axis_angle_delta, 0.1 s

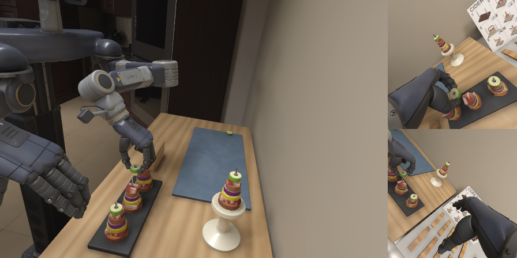R 442 -434 273, -1 1 -100, 88 48 0, 96, tips 15 -12 123, 21 106 124, 4 106 125, -13 107 122, -28 104 102. L 435 -148 159, 0 0 -100, -98 -18 0, 23, tips 15 -26 125, 24 -64 125, 7 -64 125, -10 -42 56, -22 -41 51. Base. Camera 717 -625 542, -24 88 -42, 94 32 12

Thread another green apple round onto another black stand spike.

right position: 0.0 0.0 0.0
left position: -0.8 -0.9 -0.8; rotation: -0.73 0.67 0.13 0.1; gripper: 0.9; thumb: 0.1 -1.0 -0.2; index: -0.1 0.5 -0.2; middle: 0.0 0.5 -0.2; ring: 0.0 0.0 0.0; little: 0.0 0.0 0.0
base: 0.0 0.0 0.0
